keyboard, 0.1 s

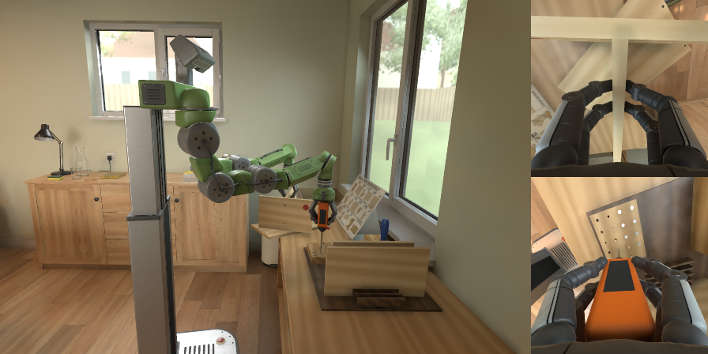R 252 445 1246, 1 100 -1, 97 -1 -26, 32, tips 19 -24 146, 18 24 146, -18 26 146, -18 -25 145. L 134 454 1642, 2 100 1, -96 1 27, 7, tips 19 11 145, 18 -13 145, -18 -13 145, -18 11 146. Base. Camera 1362, 0 20 98, 100 -1 0

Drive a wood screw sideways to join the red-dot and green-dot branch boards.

R> f2 x15 L> x7
